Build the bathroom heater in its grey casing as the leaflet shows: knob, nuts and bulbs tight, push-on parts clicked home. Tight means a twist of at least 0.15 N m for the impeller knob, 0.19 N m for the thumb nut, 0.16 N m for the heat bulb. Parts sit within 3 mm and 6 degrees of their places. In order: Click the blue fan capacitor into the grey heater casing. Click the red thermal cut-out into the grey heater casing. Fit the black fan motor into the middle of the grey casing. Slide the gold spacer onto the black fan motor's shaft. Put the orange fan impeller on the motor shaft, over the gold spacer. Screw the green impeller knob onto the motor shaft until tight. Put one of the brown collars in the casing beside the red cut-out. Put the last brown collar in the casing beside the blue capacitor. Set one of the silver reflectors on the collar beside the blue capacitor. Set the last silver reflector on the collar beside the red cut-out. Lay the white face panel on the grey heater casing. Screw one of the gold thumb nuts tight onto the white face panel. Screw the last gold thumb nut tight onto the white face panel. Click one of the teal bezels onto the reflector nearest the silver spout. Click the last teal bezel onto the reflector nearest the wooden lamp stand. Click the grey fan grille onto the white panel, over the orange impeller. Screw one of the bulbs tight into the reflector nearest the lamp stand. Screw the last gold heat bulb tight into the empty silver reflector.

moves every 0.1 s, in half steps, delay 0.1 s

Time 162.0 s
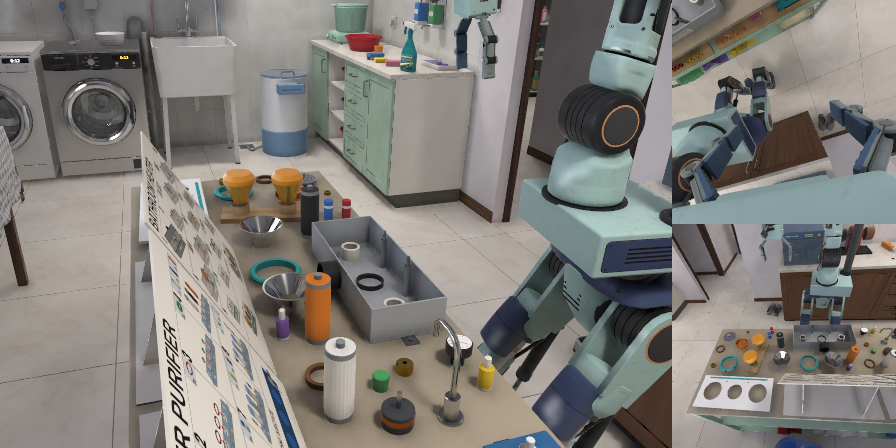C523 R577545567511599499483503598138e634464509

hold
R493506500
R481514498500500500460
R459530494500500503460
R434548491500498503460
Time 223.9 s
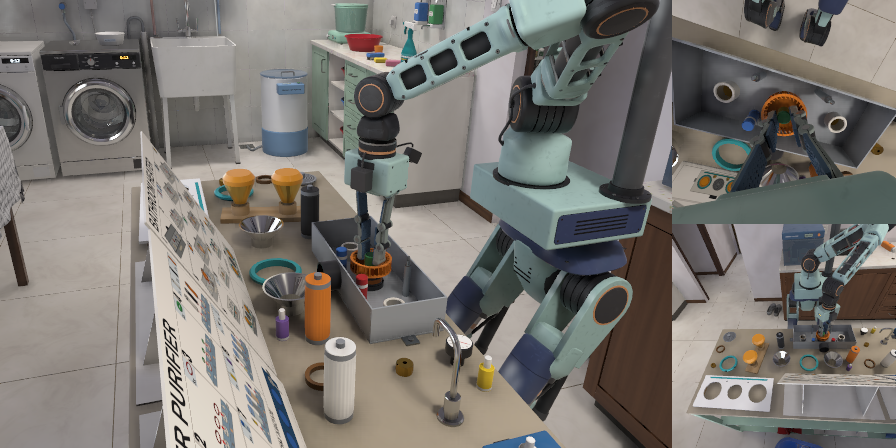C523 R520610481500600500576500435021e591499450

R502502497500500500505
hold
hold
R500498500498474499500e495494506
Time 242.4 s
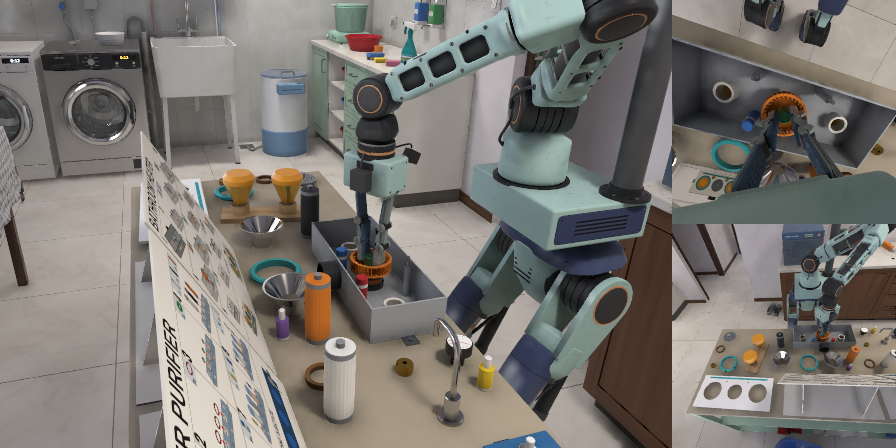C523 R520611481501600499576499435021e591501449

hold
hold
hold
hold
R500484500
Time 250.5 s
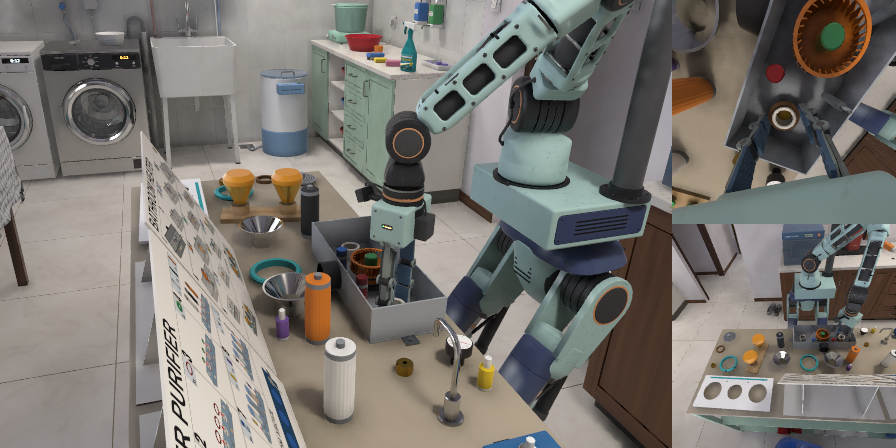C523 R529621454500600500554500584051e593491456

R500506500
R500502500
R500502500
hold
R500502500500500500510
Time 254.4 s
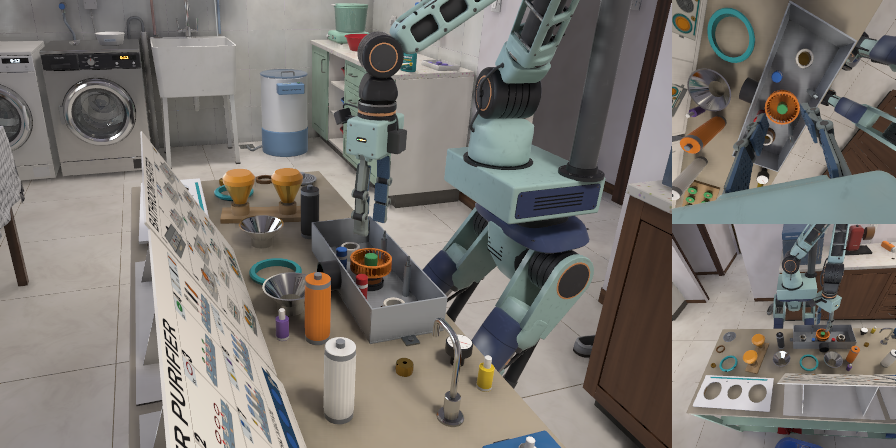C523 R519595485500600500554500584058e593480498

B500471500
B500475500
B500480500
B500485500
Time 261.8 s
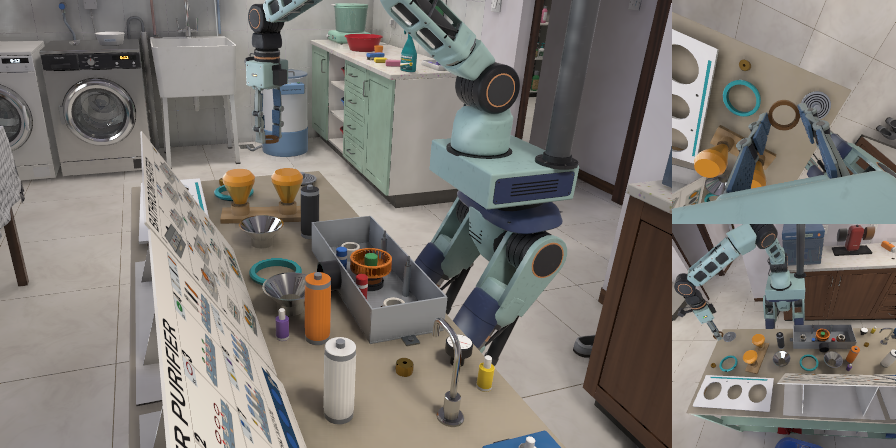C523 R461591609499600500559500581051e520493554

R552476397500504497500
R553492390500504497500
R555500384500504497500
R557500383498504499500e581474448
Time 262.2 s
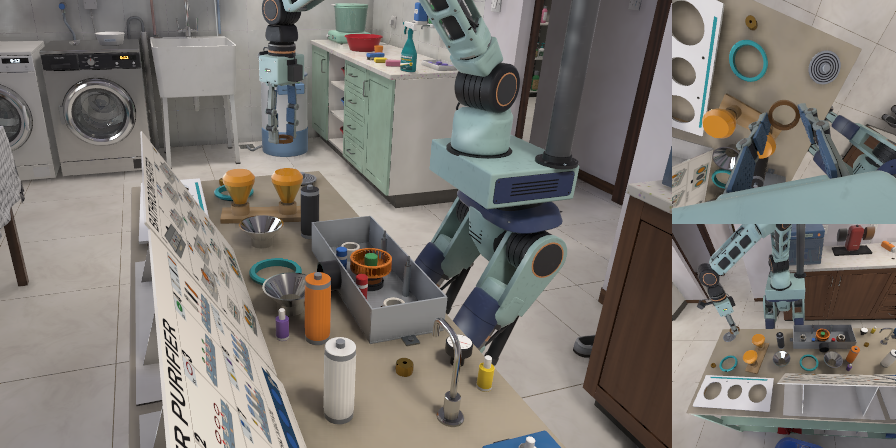C523 R473586586499600500561500579051e536482541

R557500383498504499500
R556500385
R556502385500504497500
R555502386498504499500e578490469
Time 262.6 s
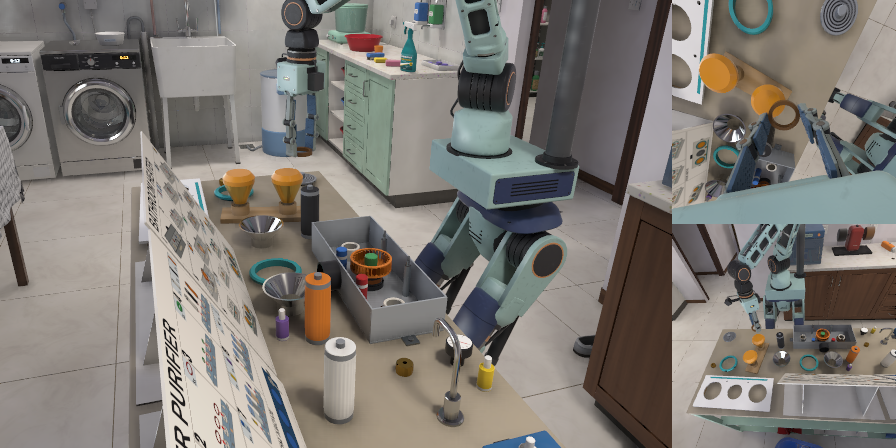C523 R485586561499600500563500578051e556476531

R556500385498504499500
R557500383498504499500
R555502389
R551504396498502499500e559508474
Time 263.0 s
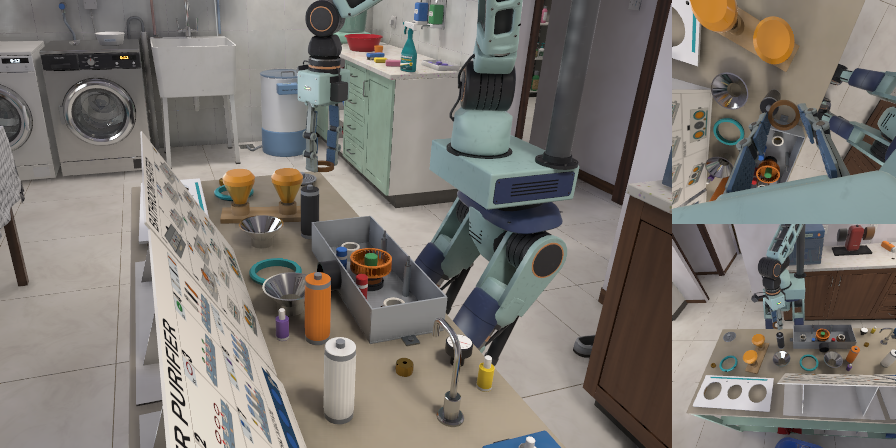C523 R498586536499600500565500576051e573475525

R543510410498504499500
R538520423
R531532438498502499500
R525542446498502499500
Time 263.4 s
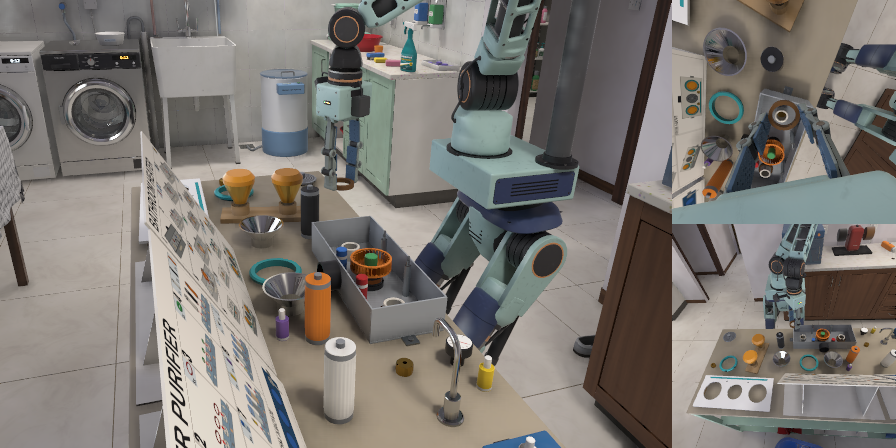C523 R508589517500600501567500574051e584477519

R520554457
R514564468497502500500e492526467
R510568480
R506564489
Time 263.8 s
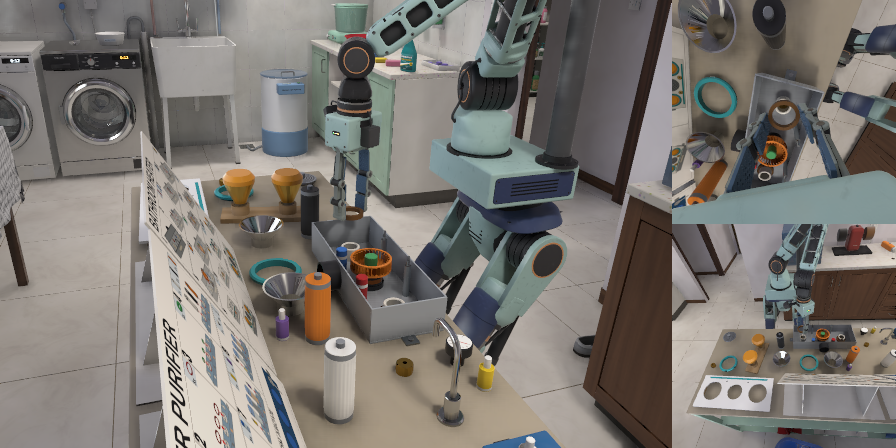C523 R512602509500600500568500573051e585482512

R501552496
R501536498
R502520501
hold
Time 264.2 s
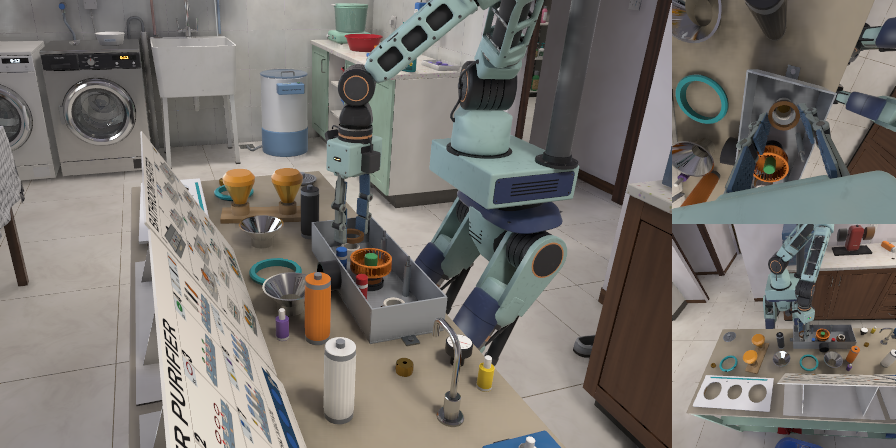C523 R512612508500600500568500573051e581487508

hold
hold
hold
R498508499
R498516499
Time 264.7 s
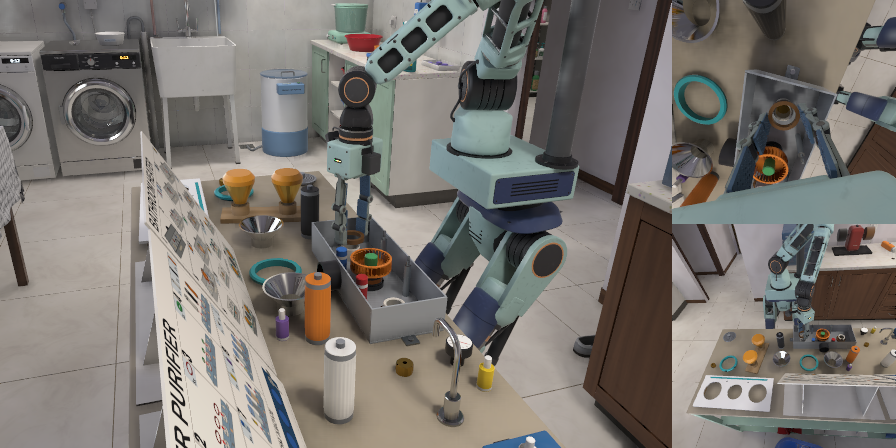C523 R512613508500600500568500573051e580487508

R500518497
R500518500
R500518500
R500520500e494514488
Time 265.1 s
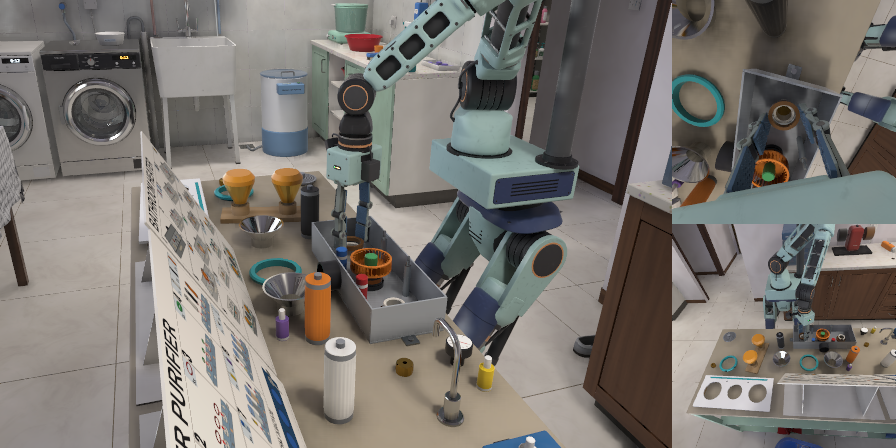C523 R512617508500600500568500573051e578489506

R500522500
R500524500
R500520500
R500514500
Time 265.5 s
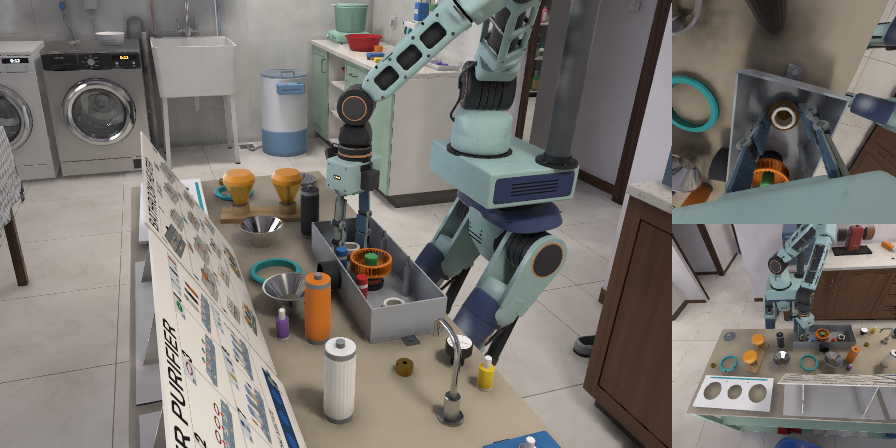C523 R512621508500600500568500573051e576491504

hold
hold
R500504500500500500510
R500504500500500500507
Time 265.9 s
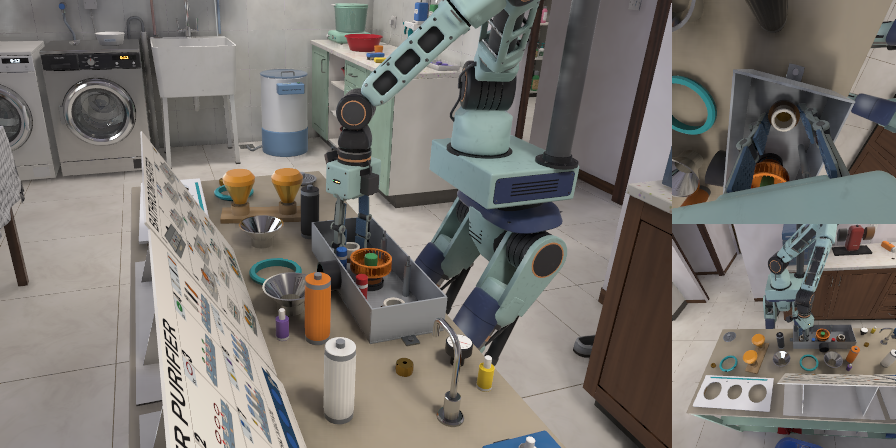C523 R512622508500600500568500573051e576492503

hold
hold
hold
hold
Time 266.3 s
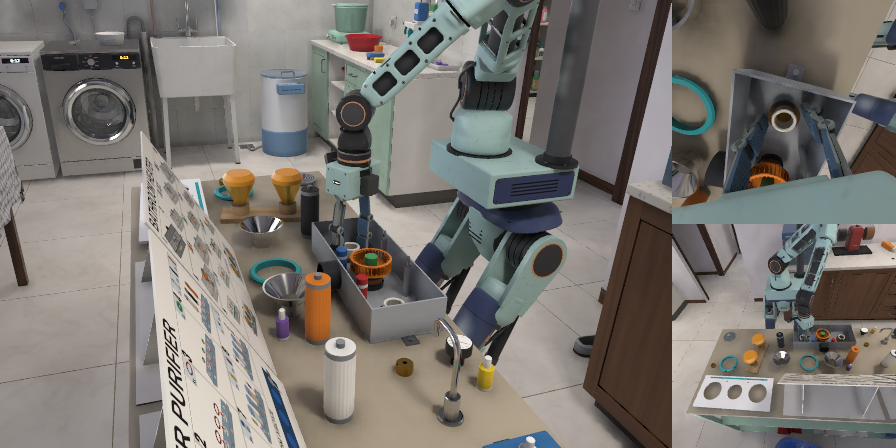C523 R512623508500600500568500573061e575492503

hold
hold
R500484500
R498462499
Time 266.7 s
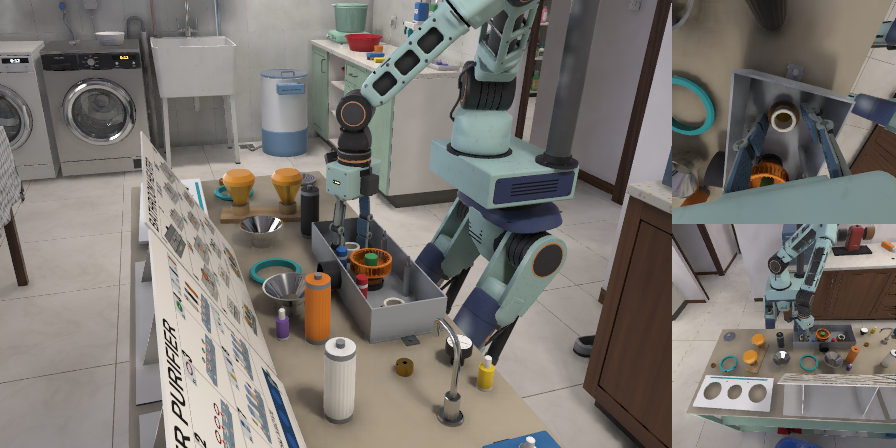C523 R512622508500600500568500573058e575492503

R497430500500498500500
R492406504500496500540e535460536
R477400510500494500540e522466534
R455406516501492498540
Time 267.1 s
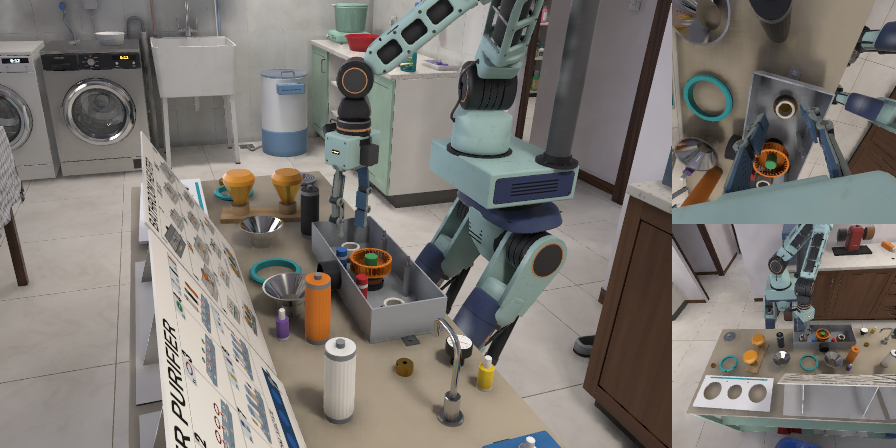C523 R511606508500600499567501575060e581485509

R425424526501490498540
R402446537501490498500
R386472542502490501500
R379490545502490501500e400534493
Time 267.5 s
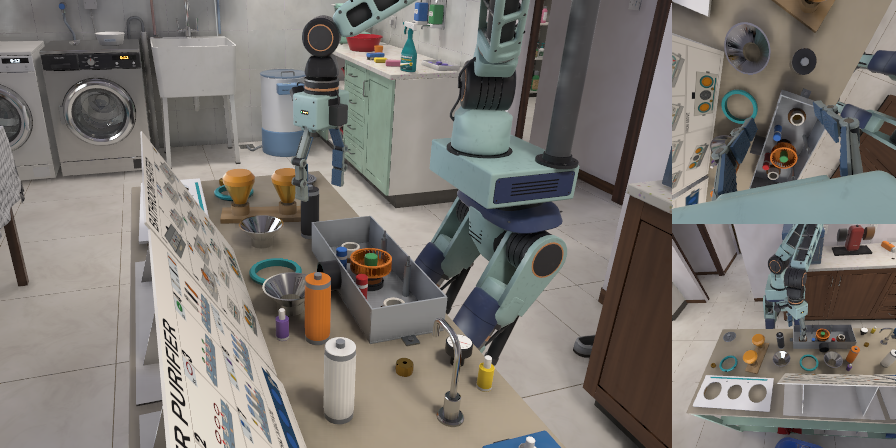C523 R493591514500600500561500579098e574482514

R383500543500490500500e398542496
R396508539500490500500e408540503
R426534529e429538502
R458564513e452536494
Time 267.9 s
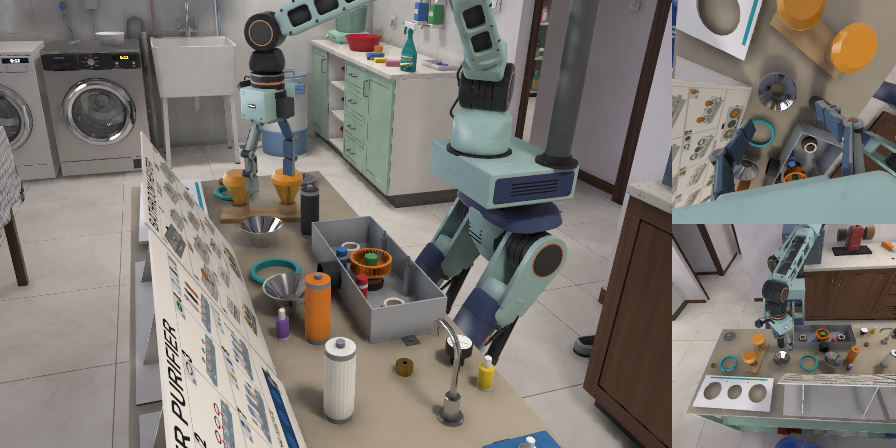C523 R469592523501600500555499583104e552490513

R483574502e471532488
R496566499e482526487
R502548501e490518490
R502530501
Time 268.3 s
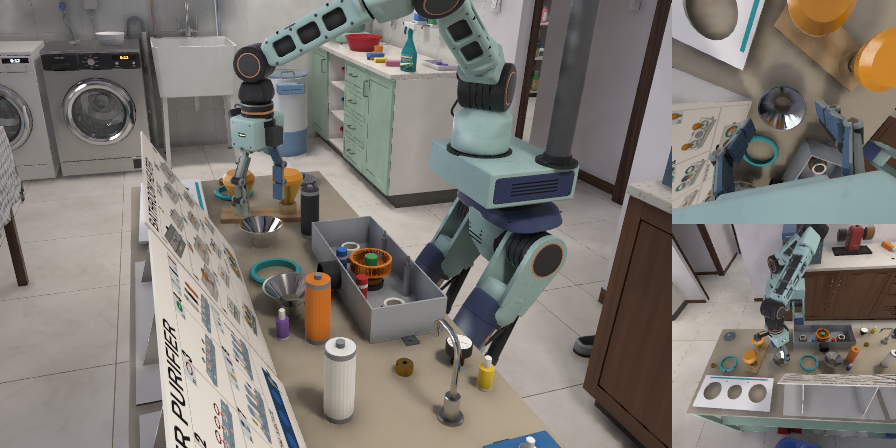C523 R465607524501600500555499583104e543498511

R500514500
hold
hold
hold
R501506496
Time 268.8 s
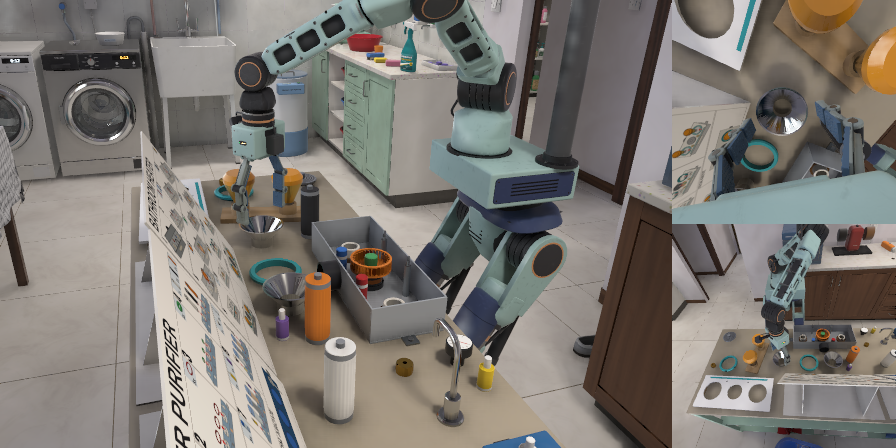C523 R465609524500600500555500583104e542500511

R500516493
R499524494
R498526499
R500520500
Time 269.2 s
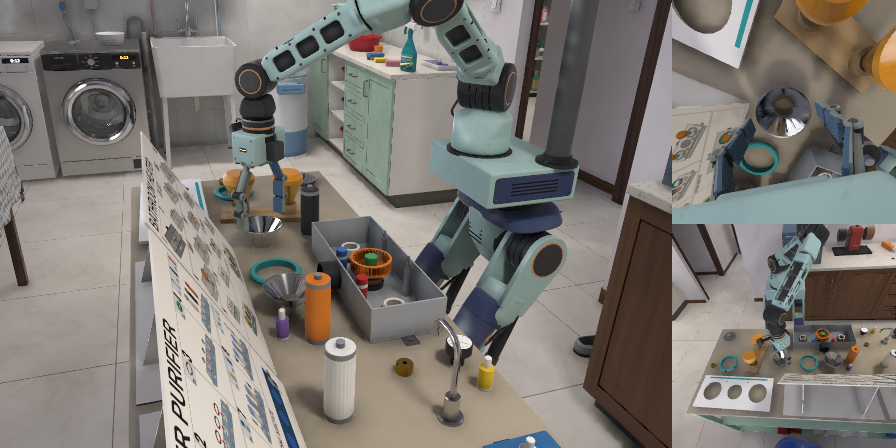C523 R465613523501600500555500583104e541501510

R500514500
hold
hold
hold
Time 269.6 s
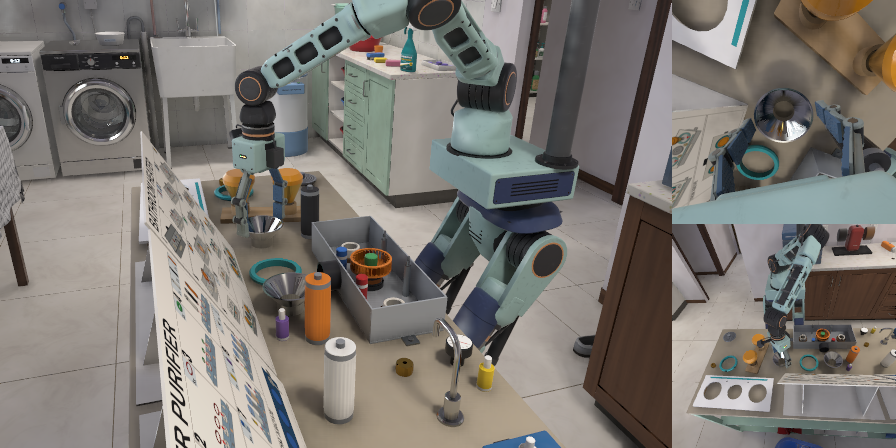C523 R465616523500600500555500583104e540503510

R500500500500500500482
hold
hold
hold
hold
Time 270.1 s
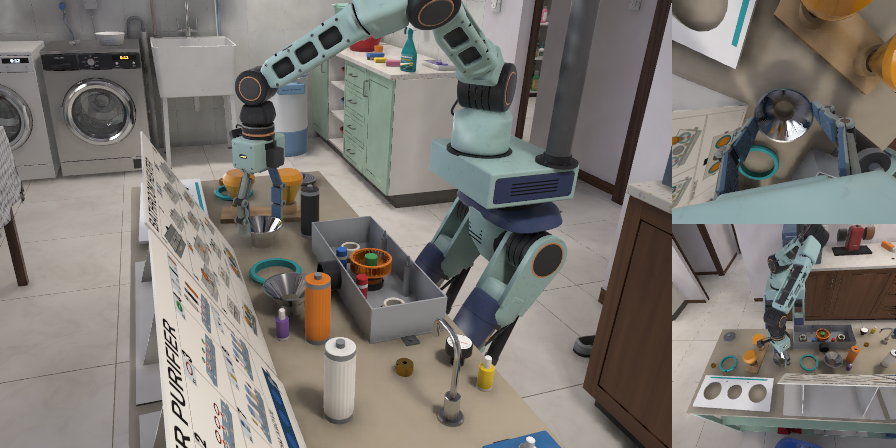C523 R465616523500600500555500583092e540503510

hold
R500498500500500500493
R500482500500500500504
R500462500
R502432501e524472508
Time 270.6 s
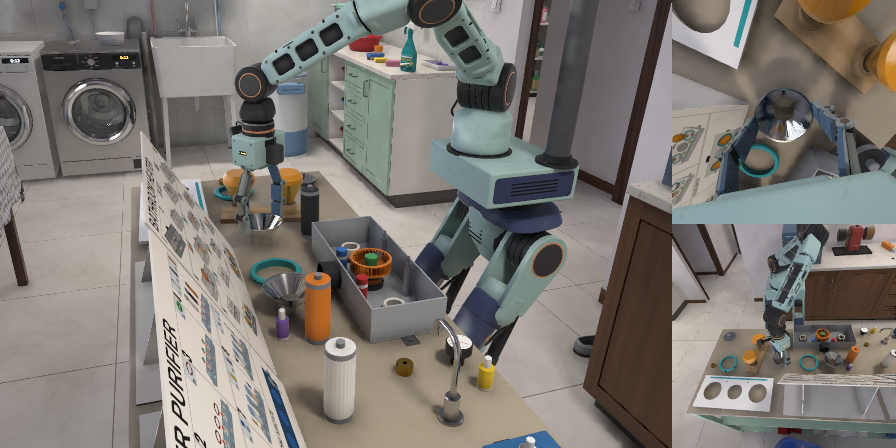C523 R465613523500600500555500583092e541502510

R506408499500502500500e534462511
R522402491500504500500e546454512
R541408486500504500500e562450511
R574432475501504498500
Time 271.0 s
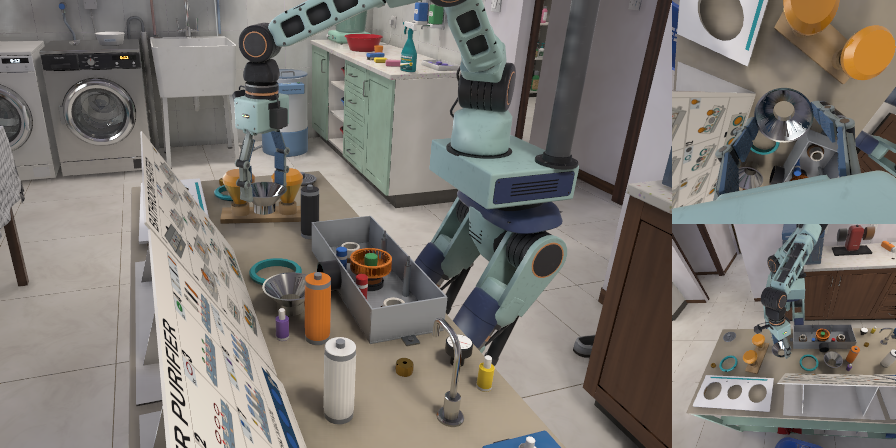C523 R468594522499600500557501582092e548493512

R604460465501506498500
R614484461501506498500
R618496459500506497500e600468510
R605508463500506497500
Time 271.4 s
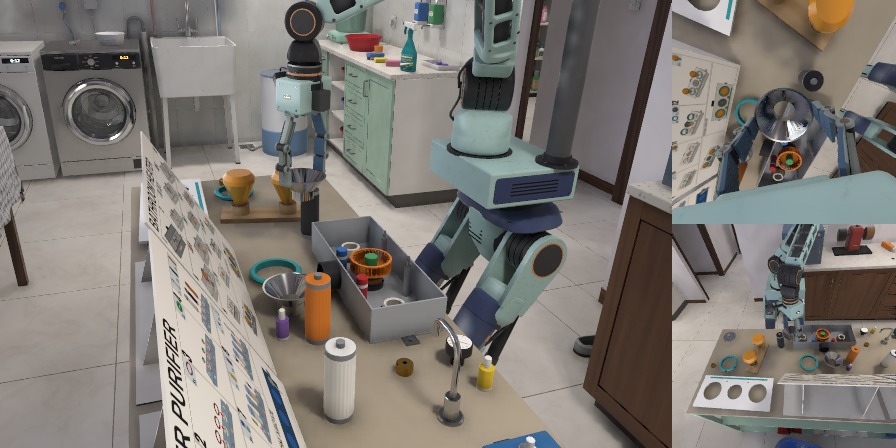C523 R491586515499600500560501580092e569482515

R588518469
R569536474501504498500
R552550481
R532560487500502497500
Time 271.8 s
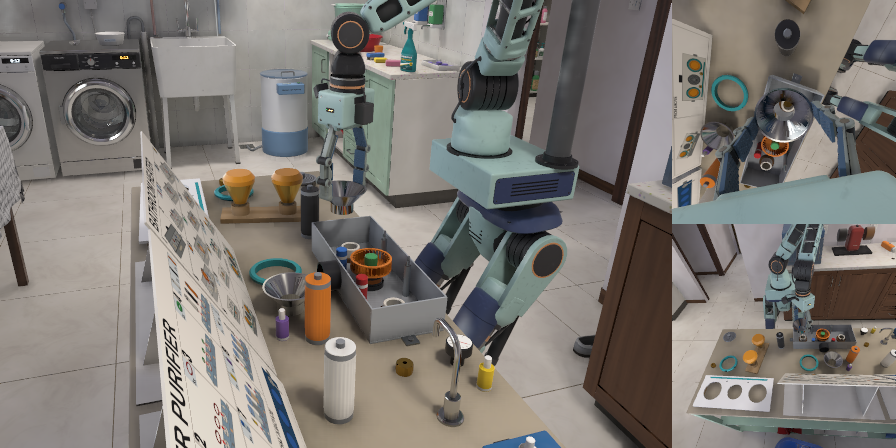C523 R509591509499600500563500578092e585479517

R515558494498502499500
R506544499
R503526500e495512486
R500512500
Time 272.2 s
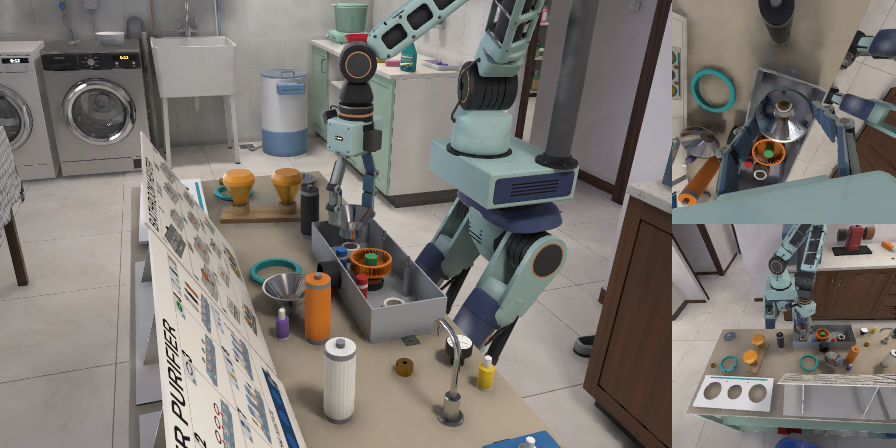C523 R512602508500600500564500577092e584482513

hold
hold
hold
R500508500
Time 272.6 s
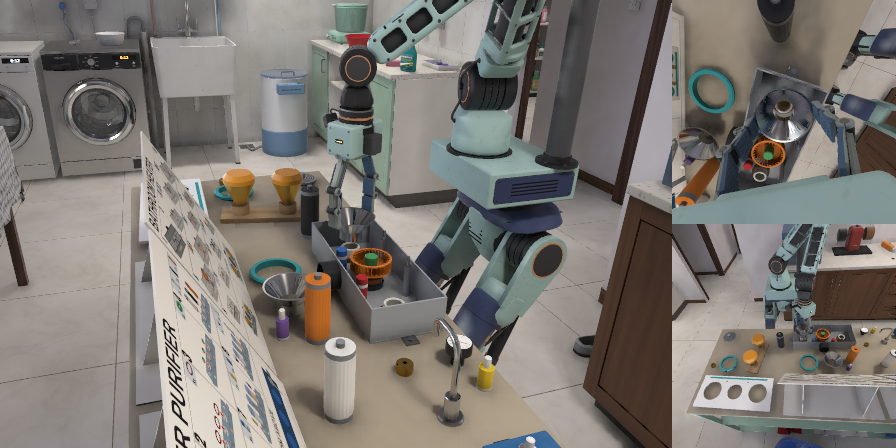C523 R512603508500600500564500577092e584483512

R500518500
R498520499
R500518497
R500514500
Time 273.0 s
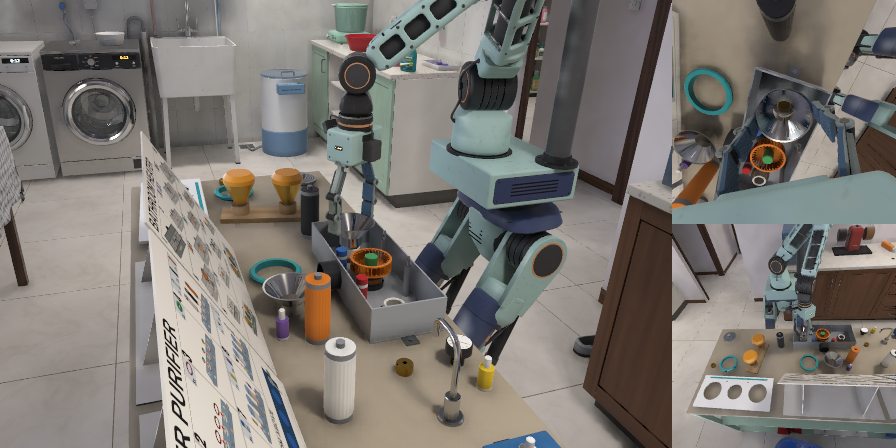C523 R512607508500600500564500577092e582484511

R500514500
R500518500
R500520500
R500516500
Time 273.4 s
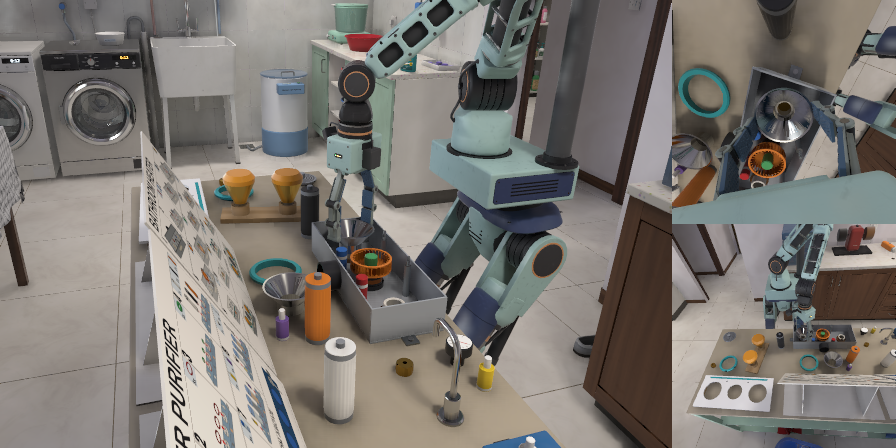C523 R512611508500600500564500577092e581485509

R500512500
hold
hold
R500502500500500500510
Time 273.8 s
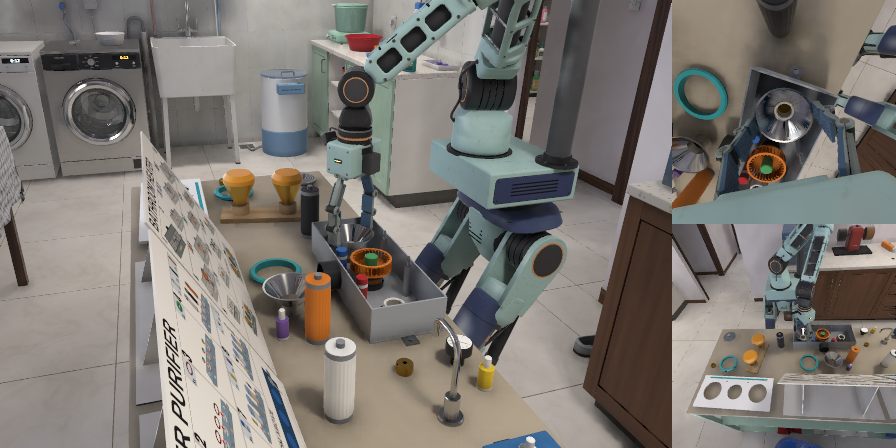C523 R512612508500600500564500577092e580486508

R500502500500500500507
hold
hold
hold
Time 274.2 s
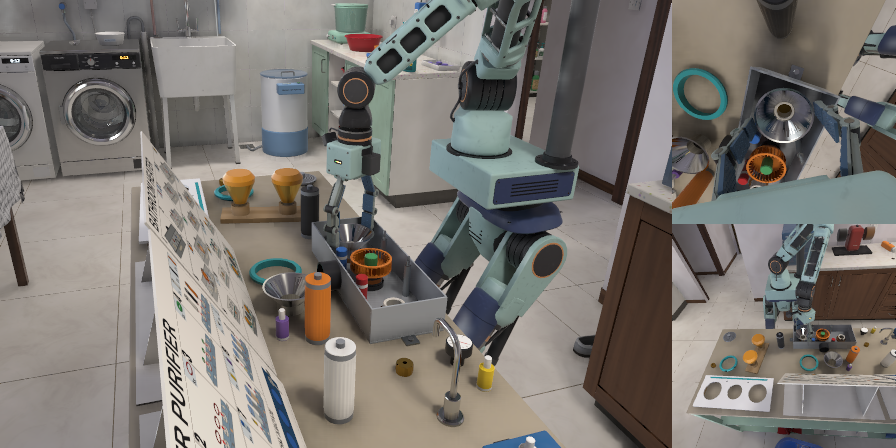C523 R512613508500600500564500577099e579487508

hold
R502484501
R500464500
R498440493500498500500
R492428484500490500500e526480522
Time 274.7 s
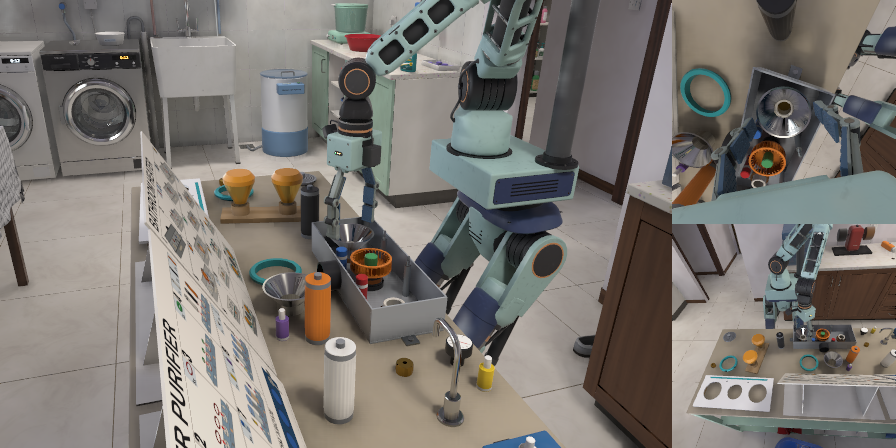C523 R512607507500600500564500577099e581485510

R481440466500466500500
R470460447503440500505
R461482436503428500500
R459496432500428500500
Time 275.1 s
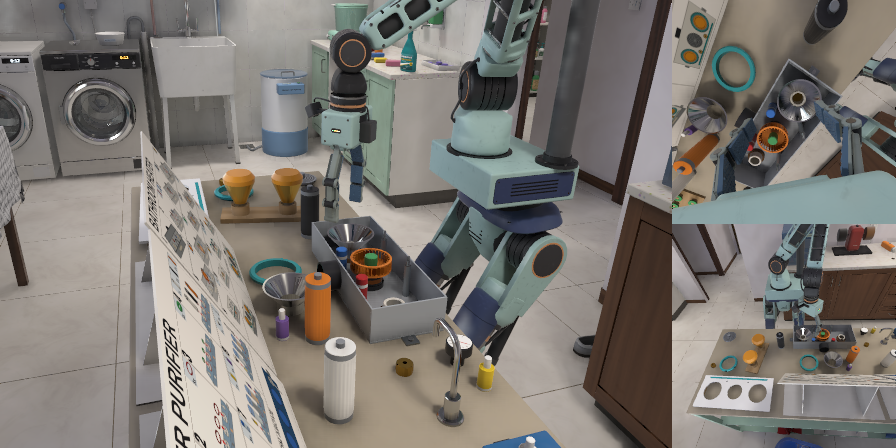C523 R507596499500600500536500593104e582481514

R459500432500428500500e458522479
R459500432500428500500e461524478
R461500428499428502500e458524483
R460500430499428502500e456526485
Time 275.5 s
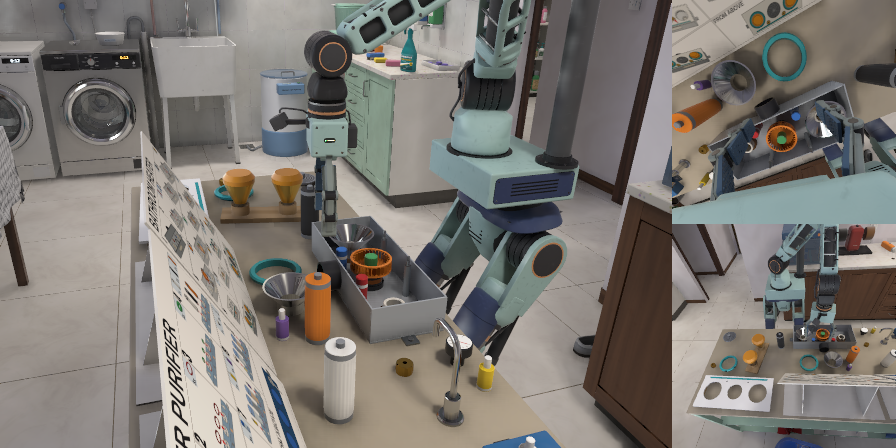C523 R498596483500600501481499598104e573486509

R459502432499428502500e455530484
R460506430498428499500e452534484
R462520437500430500500e453538482
R468536446499434502500e456540482
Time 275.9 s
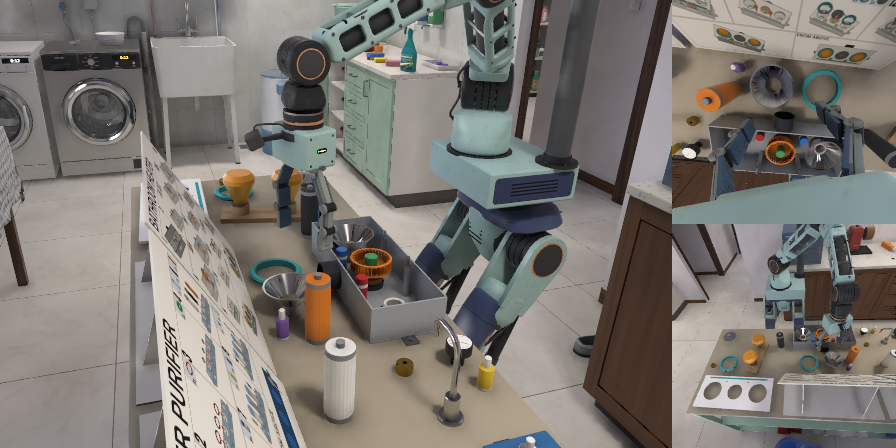C523 R489597468501600501432500573104e563493505

R479550462497450500500e466536485
R488554479497470500500
R496542492499486502500
R500526497
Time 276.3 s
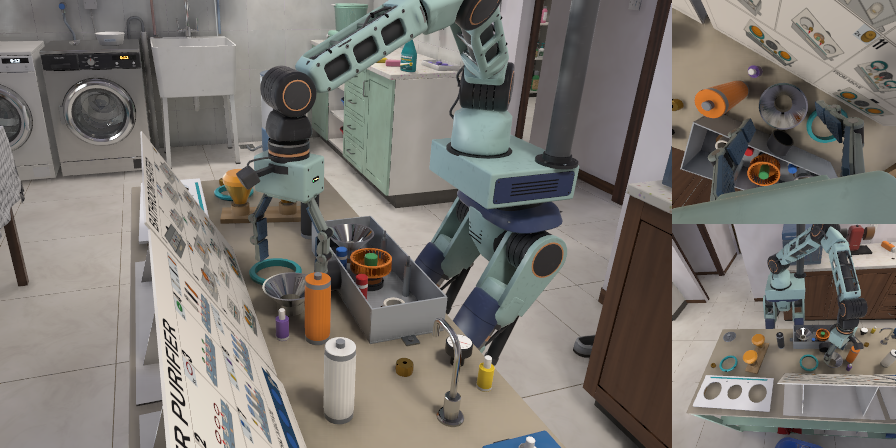C523 R485607461501600501412500547104e555502501

hold
hold
hold
R500500500
R500502500
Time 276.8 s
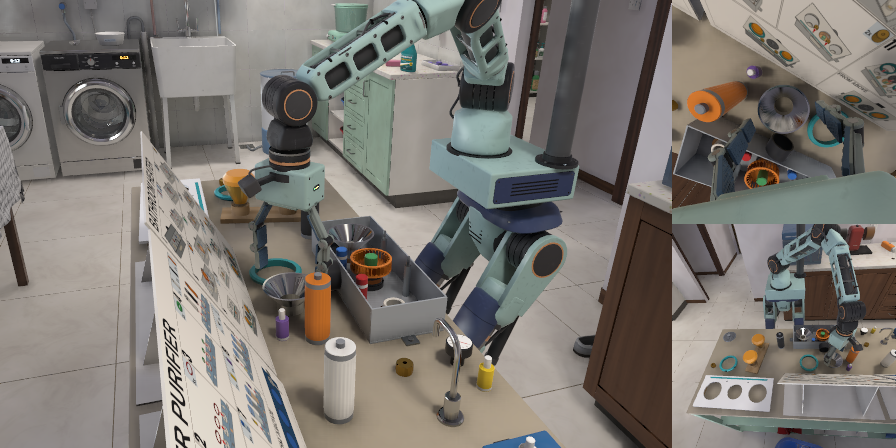C523 R485609461500600500412500547104e554503501

R500508500
R500516497
R500524497
R498528499
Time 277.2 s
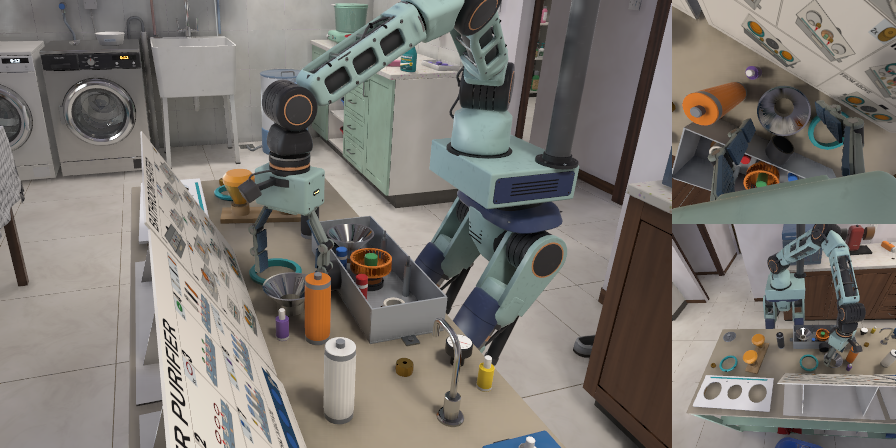C523 R485612460500600500412500547104e554504500

R500522500
R500512500
R500504500
R500502500
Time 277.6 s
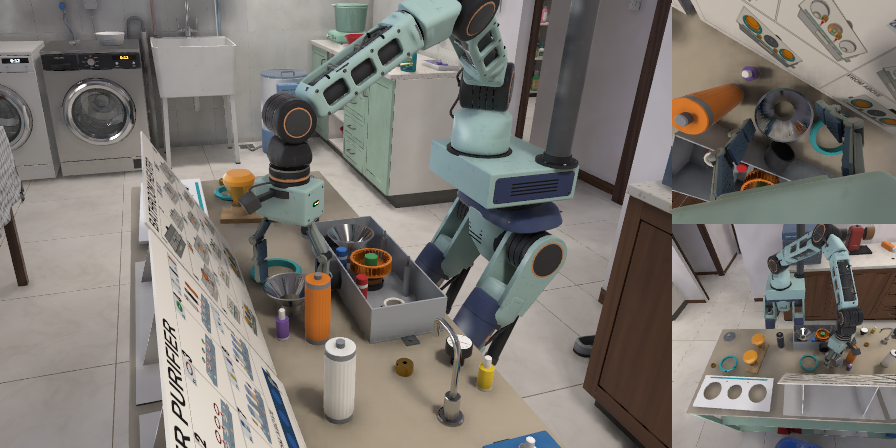C523 R485616460500600500412500547104e553506499

hold
hold
R500500500500500500482
hold
hold
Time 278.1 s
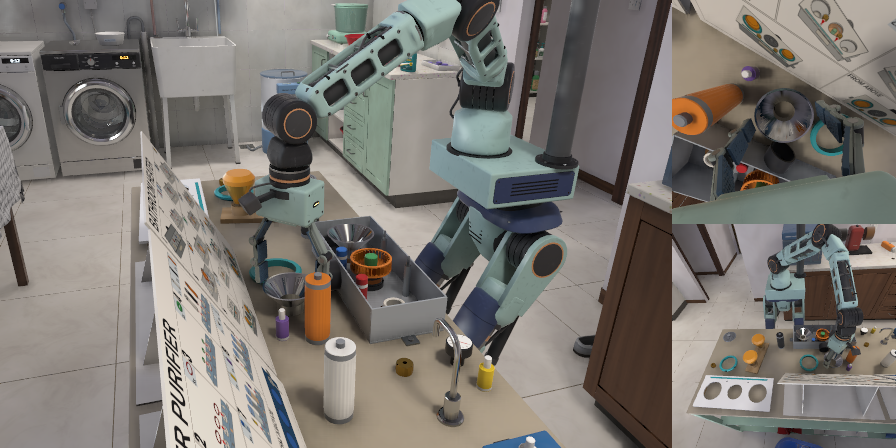C523 R485616460500600500412500547102e553506499

hold
hold
R500500500500500500494
R500496500
R500482500
